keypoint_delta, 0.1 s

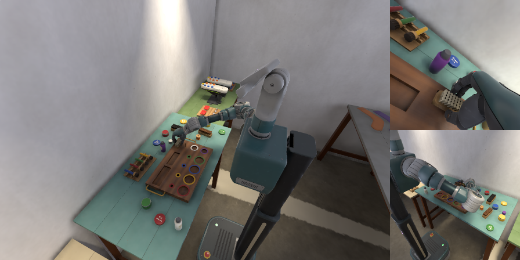R -83 906 935, -1 100 1, -91 -1 42, 25, tips 16 26 124, 24 65 125, 6 66 125, -10 43 56, -22 42 51. Base. Camera 1754, 2 64 76, 100 -3 0

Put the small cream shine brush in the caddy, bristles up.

R500500500487499506514499494t501509498i499495499m500496499r500500500l501499501 B500500500
